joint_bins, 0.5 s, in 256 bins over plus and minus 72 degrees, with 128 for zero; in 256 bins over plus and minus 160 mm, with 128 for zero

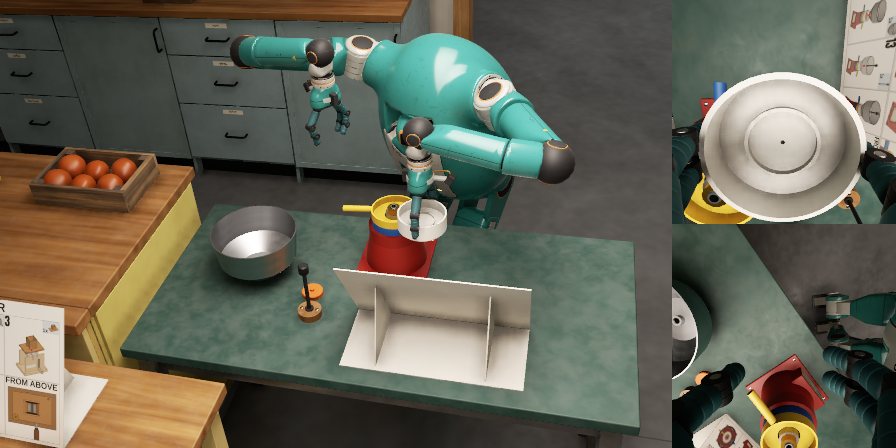R joints 111 65 -52 132 116 -101 -79, 323 -128 1040, 0 0 -100, -100 8 0, 64, tips 0 -41 145, 12 40 147, -12 40 147. L joints 88 81 -49 130 -79 97 96, 379 232 960, 0 0 -100, 91 42 0, 113, tips 0 65 146, 12 -65 147, -12 -65 147. Torso joints 422. Base. Camera 1539 1204 2101, -53 -59 -60, -69 72 -9

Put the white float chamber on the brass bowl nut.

128 128 128 128 128 128 128 131 128 128 128 128 128 128 128 128 128 151 97 122 128 135 136 164 197 128 128 128 128 128 128 128 128 128 128 128 128 128
